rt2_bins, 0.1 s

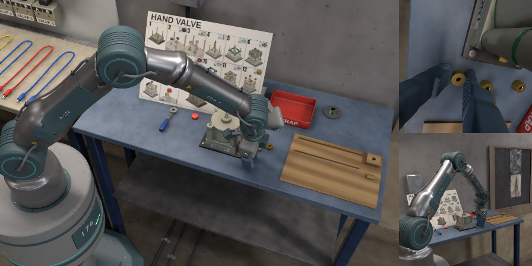R 580 328 12, 0 21 -98, 4 98 21, 22. Base. Camera 730 -508 1055, -24 62 -75, 94 35 -1

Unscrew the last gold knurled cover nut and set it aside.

0 128 128 128 128 128 128 134 128 128 128
